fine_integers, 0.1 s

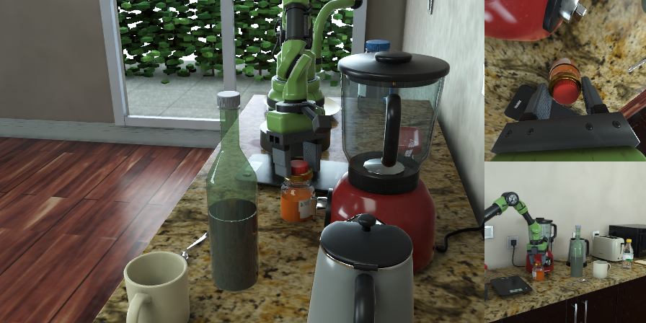R 173 -340 936, 10 -10 -99, -48 -88 4, 52. Camera 553 -1129 1316, -49 78 -39, 85 52 -3
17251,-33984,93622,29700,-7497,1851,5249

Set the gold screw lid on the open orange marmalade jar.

17250,-33984,92922,29694,-7512,1857,4270
